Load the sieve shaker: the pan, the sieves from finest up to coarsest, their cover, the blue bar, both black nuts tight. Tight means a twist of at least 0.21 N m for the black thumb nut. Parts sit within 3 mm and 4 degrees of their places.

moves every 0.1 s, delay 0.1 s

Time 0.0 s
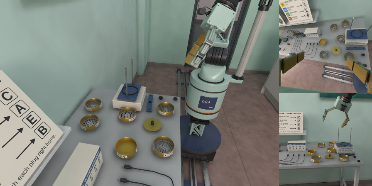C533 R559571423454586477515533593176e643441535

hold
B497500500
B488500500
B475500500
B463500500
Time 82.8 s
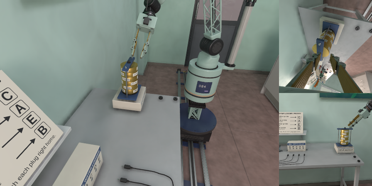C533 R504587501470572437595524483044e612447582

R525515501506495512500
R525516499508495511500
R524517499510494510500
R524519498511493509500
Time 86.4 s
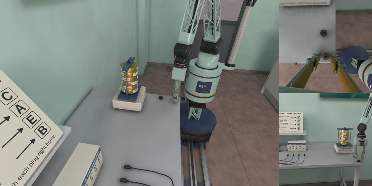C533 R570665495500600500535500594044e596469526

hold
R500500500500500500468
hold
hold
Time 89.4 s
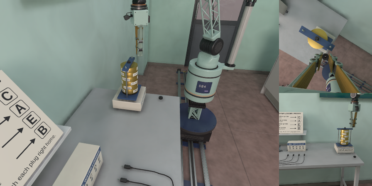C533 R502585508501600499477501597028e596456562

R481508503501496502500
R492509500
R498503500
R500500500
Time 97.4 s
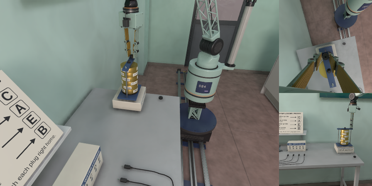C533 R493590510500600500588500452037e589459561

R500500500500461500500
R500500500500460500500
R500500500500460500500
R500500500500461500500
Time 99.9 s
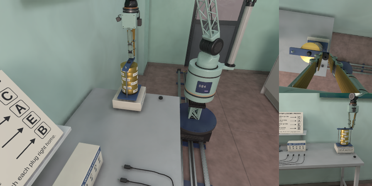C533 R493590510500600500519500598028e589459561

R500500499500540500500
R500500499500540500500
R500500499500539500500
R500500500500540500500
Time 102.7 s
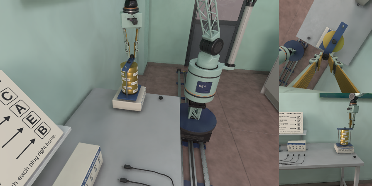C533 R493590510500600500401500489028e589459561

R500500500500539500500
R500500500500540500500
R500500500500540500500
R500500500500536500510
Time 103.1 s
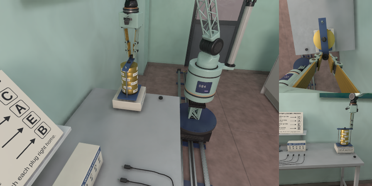C533 R493590510500600500413500549028e589459561

R500500500500523500509
R500500500500506500500
R500500500500484500500
R500500500500467500500
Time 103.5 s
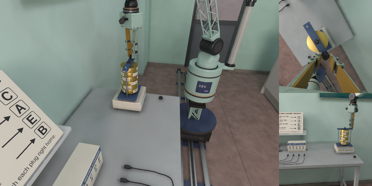C533 R493590510500600500435500576037e589459561

R500500500500460500500
R500500500500460500500
R500500500500460500500
R500500500500460500500
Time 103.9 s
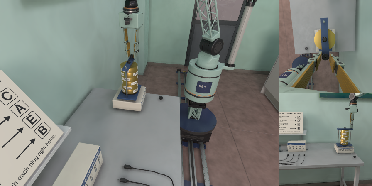C533 R493590510500600500405500530037e589459561

R500500500500460500500
R500500500500460500500
R500500500500461500500
R500500500500461500500
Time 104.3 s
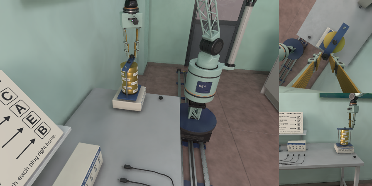C533 R493590510500600500405500468037e589459561

R500500500500461500500
R500500500500461500500
R500500500500460500500
R500500500500460500500
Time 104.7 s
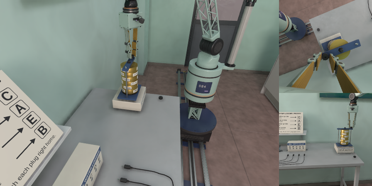C533 R493590510500600500441500419037e589459561

R500500500500461500500
R500500500500461500500
R500500500500460501500
R500500500500460501500
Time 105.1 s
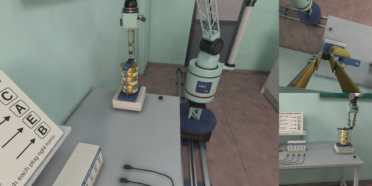C533 R493590510501600500499500400037e589459561

R500500500500461500500
R500500500501461500500
R500500500500460500500
R500500500500460500500
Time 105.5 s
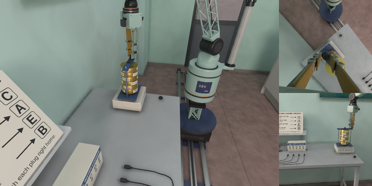C533 R493591510500600500557500418037e589459561

R499501500500461500500
R500500499500461500500
R500499500500461500500
R500500500500460500500
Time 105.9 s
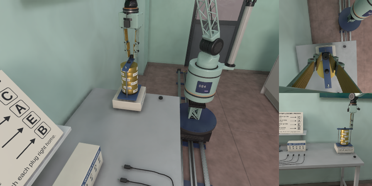C533 R493591510500600500591500459037e589459561

R500500500500460500500
R500500500500461500500
R500500500500461500500
R500500500500460500500
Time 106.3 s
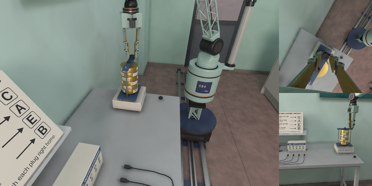C533 R493590510500600500596500527037e589459561

R500500500500460500500
R500500500500461500500
R500500500500461500500
R500500500500461500500
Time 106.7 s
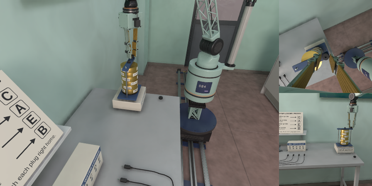C533 R493590510500600500563500578037e589459561

R500500500500460500500
R500500500500460500500
R500500500500461500500
R500500500500467500475
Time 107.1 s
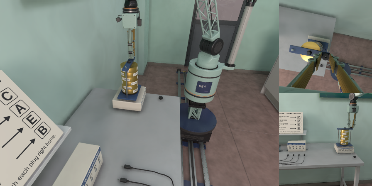C533 R493591510500600500506500600037e589459560

R500500500500479500500
R500500500500490500500
hold
hold
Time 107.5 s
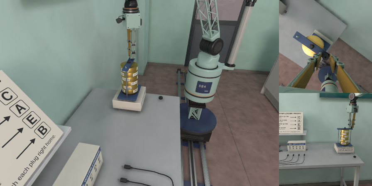C533 R493590510500600500471500596037e589459560

R500500500499500500500
hold
R500500500500500500500
hold
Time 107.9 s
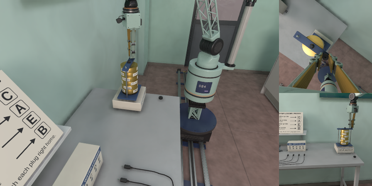C533 R493591510500600500470500595028e589459561

hold
R500500500500517500500
R500500500500534500500
R500500500500540500500
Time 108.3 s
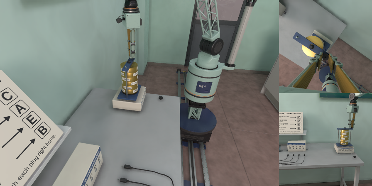C533 R493591510500600500481500598027e589459561

R500500500500540500500
R500500500500539500500
R500500499500539500500
R500500499500540500500
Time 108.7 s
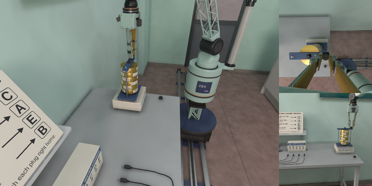C533 R493591510500600500541500591027e589459561

R500500499500540500500
R500500499500539500500
R500500499500539500500
R500500499500540500500
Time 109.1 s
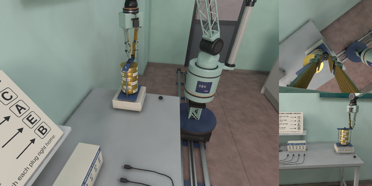C533 R493591510500600500586500551027e589459561

R500500499500540500500
R500500499500540500500
R500500499500539500500
R499500499500539500500
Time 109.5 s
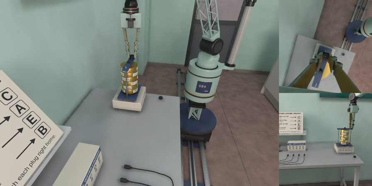C533 R493591510500600500600500491027e589459561

R499500499500540500500
R499500499500540500500
R499500499500540501500
R499500499500539501500
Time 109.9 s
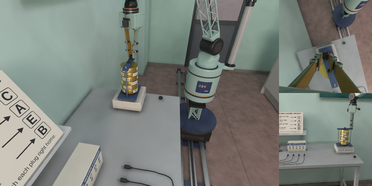C533 R493591510500600500576500435027e589459560

R499500499500539500500
R499500499500540500500
R499500499500540501500
R499500499500539501500
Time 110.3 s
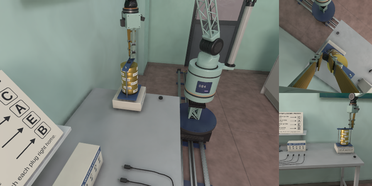C533 R493591510501600500524500403027e589460561

R499500500500539500500
R499500500500540500500
R499500500500540500500
R499500500500539500500
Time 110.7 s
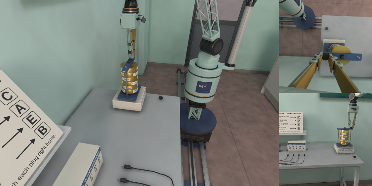C533 R493591510500600500463500407027e589459561

R499500500500540500500
R499500500500540500500
R499500500500539500500
R499500500500539500500
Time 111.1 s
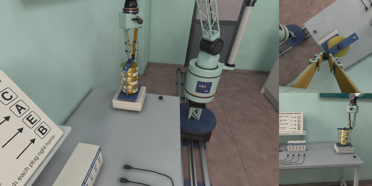C533 R493591510500600500416500446027e589459561

R499500500500540500500
R499500500500540500500
R499500500500540500500
R500500500500540500500
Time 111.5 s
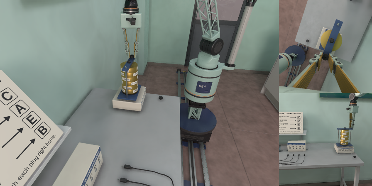C533 R493591510500600500400500504027e589459561

R500500500500539500500
R500500500500539500500
R500500500500536500510
R500500500500524500509
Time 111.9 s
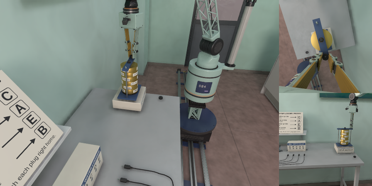C533 R493591510500600500421500561027e589459561

R500500500500507500500
R500500500500484500500
R500500500500466500500
R500500500500460500500
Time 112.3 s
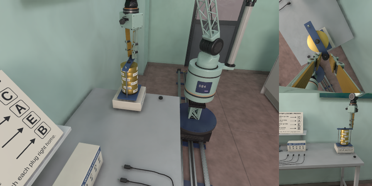C533 R493591510500600500428500570037e589459561

R500500500500459500500
R500500500500460500500
R500500500500461500500
R500500500500460500500
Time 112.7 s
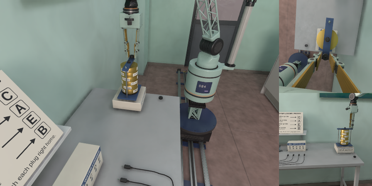C533 R493591510500600500401500514037e589459561

R500500500500460500500
R500500500501461500500
R500500500501461500500
R500500500500460500500
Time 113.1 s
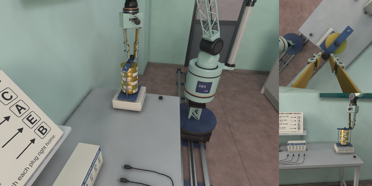C533 R493591510500600500408500461037e589459561

R500500501500460500500
R500500500500461500500
R500500500500461500500
R500500500500460500500
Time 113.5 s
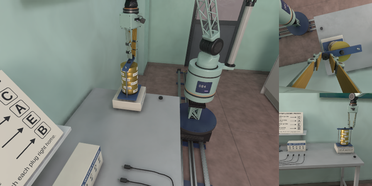C533 R493591510500600500454500411037e589459561

R500500500500460500500
R500500500500461500500
R500500500500461500500
R500500500500460500500
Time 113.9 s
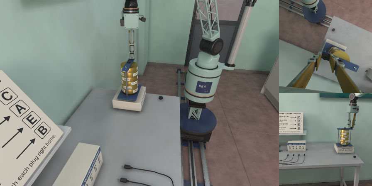C533 R493591510500600500514500401037e589459561

R500500500500460500500
R500500500501461500500
R500500500501461500500
R500500500500461500500
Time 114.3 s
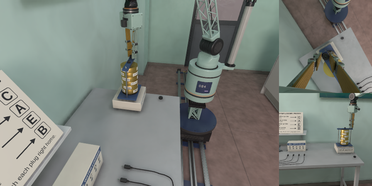C533 R493591510500600500569500428037e589459561

R500500500500461500500
R500500500500460500500
R500500500500460500500
R500500500500461500500
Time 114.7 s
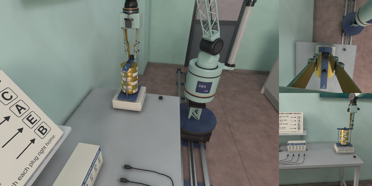C533 R493591510500600500598500481037e589459560

R500500500500461500500
R500500500500460500500
R500500500500460500500
R500500500500461500500
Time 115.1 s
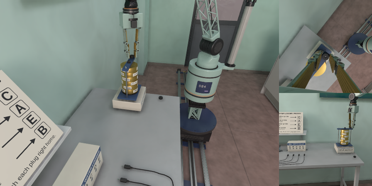C533 R493591510500600500591500542037e589459561

R500500500500461500500
R500500500500461500500
R500500500500460500500
R500500500500460500500
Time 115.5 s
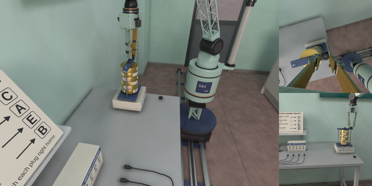C533 R493591510500600500550500586037e589459561

R500500500500461500500
R500500500500461500500
R500500500500466500475
R500500500500479500500
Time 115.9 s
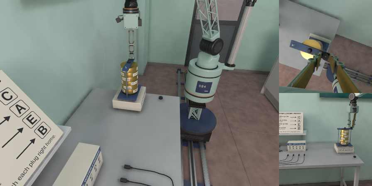C533 R493591510500600500491500600037e589459561

R500500500500490500500
hold
hold
hold
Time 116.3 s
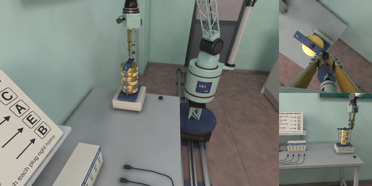C533 R493591510500600500470500595027e589459561

hold
R500500500500517500500
R500500500500534500500
R500500500500540500500
R500500500500540500500
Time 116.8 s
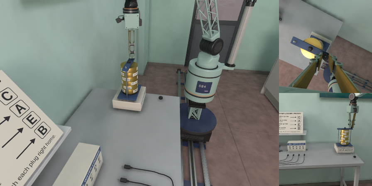C533 R493591510500600500496500600027e589459561

R500500500500539500500
R500500499500539500500
R500500499500540500500
R500500499500540500500
